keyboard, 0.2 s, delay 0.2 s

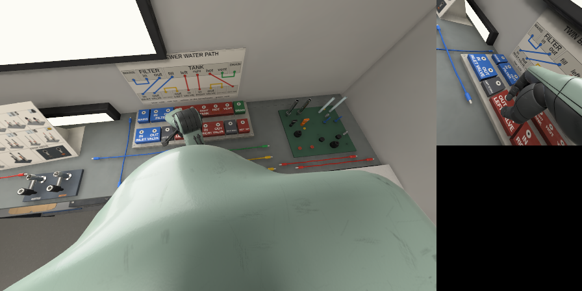R -187 612 345, -1 100 1, -60 -2 80, 8, tips 19 37 149, 21 75 150, 8 52 90, -13 49 80. Base. Camera 1641, 0 91 41, 100 0 0

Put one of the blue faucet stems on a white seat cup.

> d58 w15 e8 x1
